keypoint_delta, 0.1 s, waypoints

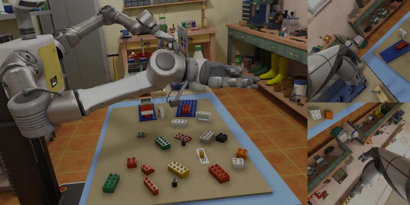R 230 222 622, 87 8 -49, 46 27 85, 104, tips 9 -10 133, 26 112 135, 7 113 135, -11 43 72. L 53 292 1371, 0 100 0, -99 0 17, 44, tips 14 -21 134, 26 -81 135, 7 -81 135, -11 -44 71. Base. Camera 520, -4 37 93, 100 9 0

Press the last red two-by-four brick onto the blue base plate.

R510504491477587496483557500t500500500i499500500m500500500r500500500 L500499500505501500496501501t500500500i500499500r500500499 B500501500
